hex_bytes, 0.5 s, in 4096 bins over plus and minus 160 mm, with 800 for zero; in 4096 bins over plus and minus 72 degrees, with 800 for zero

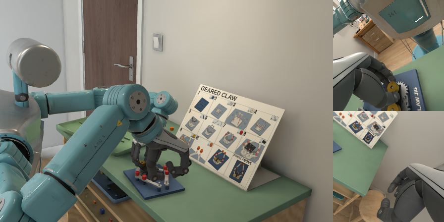R 21 367 654, 0 100 0, 90 0 44, 8, tips 18 30 107, 18 63 108, 6 43 74. L -61 517 1044, 0 100 -1, 59 1 81, 19, tips 14 -28 124, 24 -63 125, 7 -62 125. Base. Camera 574, 1 30 95, 100 -5 0

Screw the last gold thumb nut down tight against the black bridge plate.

800800800800800800EAF800800800800800800800800800800800800800800800B108048387FF8017AC80480179F805800800800
